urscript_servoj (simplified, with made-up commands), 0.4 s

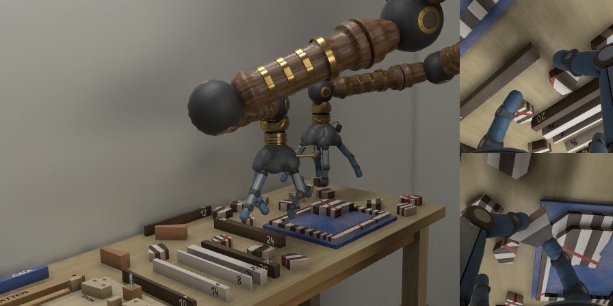R joints 33 71 -99 100 69 -85 -77, 641 -65 97, 0 -1 -100, -83 55 -1, 29, tips 0 -24 178, 125 0 172, 0 24 178, -125 0 173. L joints 72 72 -112 130 65 -90 75, 455 293 105, -7 4 -100, -98 -21 6, 63, tips 0 41 179, 146 0 157, 0 -41 179, -143 0 160. Torso joints 431. Base. Camera -682 1307 590, 78 -59 -21, -61 -79 -4
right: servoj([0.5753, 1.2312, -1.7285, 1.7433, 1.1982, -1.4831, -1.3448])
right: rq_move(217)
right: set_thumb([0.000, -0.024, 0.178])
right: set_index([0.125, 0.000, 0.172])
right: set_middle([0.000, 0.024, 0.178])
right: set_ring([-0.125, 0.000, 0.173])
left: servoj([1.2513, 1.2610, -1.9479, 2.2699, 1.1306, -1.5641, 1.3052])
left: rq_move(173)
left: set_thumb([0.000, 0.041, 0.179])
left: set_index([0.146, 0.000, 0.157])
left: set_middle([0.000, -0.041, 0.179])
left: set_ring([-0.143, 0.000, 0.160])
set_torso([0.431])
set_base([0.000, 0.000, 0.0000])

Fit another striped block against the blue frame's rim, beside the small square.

right: servoj([0.4006, 1.2605, -1.7721, 1.7864, 1.2145, -1.4468, -1.8098])
right: rq_move(236)
right: set_thumb([0.000, -0.010, 0.171])
right: set_index([0.116, 0.000, 0.177])
right: set_middle([-0.001, 0.004, 0.168])
right: set_ring([-0.122, 0.000, 0.174])
left: servoj([1.4191, 1.3422, -1.9549, 2.1948, 1.2586, -1.5375, 1.0264])
left: rq_move(172)
left: set_index([0.146, 0.000, 0.158])
left: set_middle([0.000, -0.042, 0.179])
left: set_ring([-0.147, 0.000, 0.157])
